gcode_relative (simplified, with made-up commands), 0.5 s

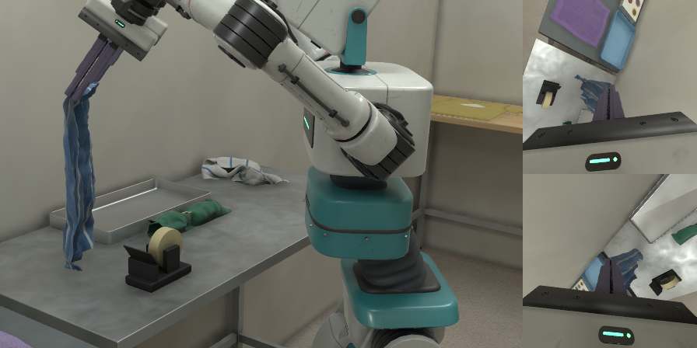R 575 -108 1210, 57 4 -82, -82 0 -57, 3. L 574 103 1209, 57 -3 -82, 82 0 57, 3. Base. Camera 284 1411 1446, -3 -96 -28, -100 3 3

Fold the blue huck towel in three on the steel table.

T1 G91 G1 X0.0 Y0.0 Z0.0 A0.0 B0.0 C0.0 S3.2
T2 G91 G1 X0.0 Y0.0 Z0.0 A0.0 B0.0 C0.0 S1.8
